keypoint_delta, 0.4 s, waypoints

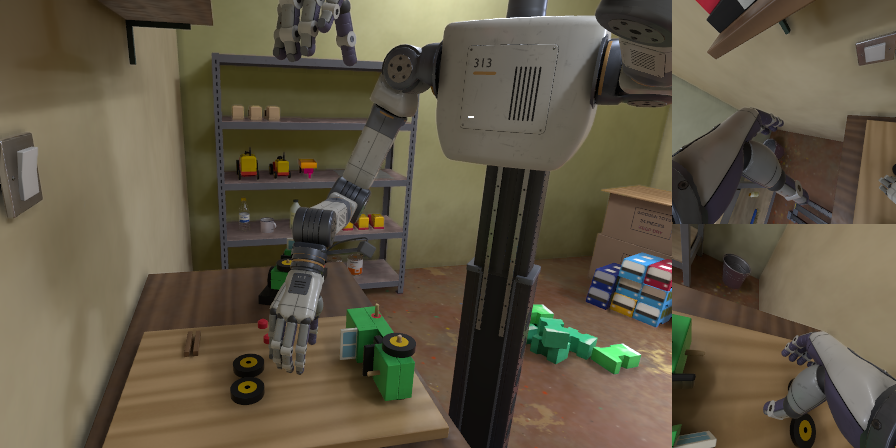R -41 444 677, 0 100 -1, -24 0 -97, 74, tips 15 2 125, 21 91 125, 4 92 126, -13 92 121, -27 90 109. L -17 -35 505, 0 100 0, 55 0 84, 96, tips 15 12 123, 21 -106 124, 4 -106 125, -13 -107 122, -28 -104 102. Base. Camera 1351, 1 30 96, 100 -3 0

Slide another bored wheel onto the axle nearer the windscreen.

R402544493521501497478501504t500500500i500500500m500500500r500500500l499503499 L500500500
